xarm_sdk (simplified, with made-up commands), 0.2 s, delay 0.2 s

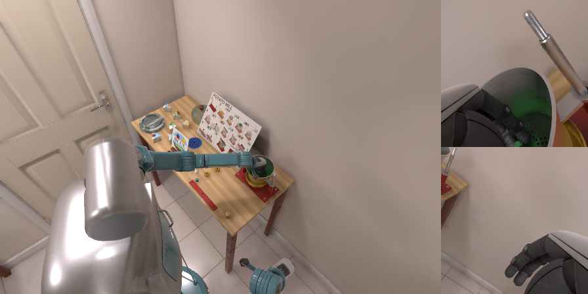R 458 -164 290, -2 2 -100, 95 32 -2, 40, tips 16 20 124, 24 75 125, 7 75 125. L 613 370 109, 4 3 -100, -90 -43 -5, 5, tips 16 -36 125, 24 -54 125, 7 -57 126. Base. Camera 211 -335 1211, 17 64 -75, 97 -25 0
right.set_servo_cartesian([458.0, -163.6, 290.2, -179.0, -1.4, 108.7])
right.set_gripper_position(356)
right.move_thumb(15.6, 19.5, 124.2)
right.move_index(23.9, 74.6, 125.5)
right.move_middle(6.8, 74.8, 125.3)
left.set_servo_cartesian([613.3, 370.1, 108.6, -177.2, 0.3, -64.2])
left.set_gripper_position(41)
left.move_thumb(15.6, -36.2, 124.6)
left.move_index(24.2, -54.3, 125.3)
left.move_middle(6.6, -57.4, 125.5)
base.move(0.0, 0.0, 0.0)

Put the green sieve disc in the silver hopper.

right.set_servo_cartesian([458.2, -163.8, 290.2, -179.0, -1.4, 108.7])
right.move_thumb(15.5, 19.7, 124.2)
right.move_index(23.7, 74.2, 125.5)
right.move_middle(6.7, 74.9, 125.3)
left.set_servo_cartesian([613.3, 370.1, 110.6, -177.2, 0.2, -64.2])
left.set_gripper_position(139)
left.move_thumb(15.5, -29.1, 124.6)
left.move_index(24.0, -62.4, 125.1)
left.move_middle(6.6, -64.5, 125.5)
base.move(0.0, 0.3, 0.0)
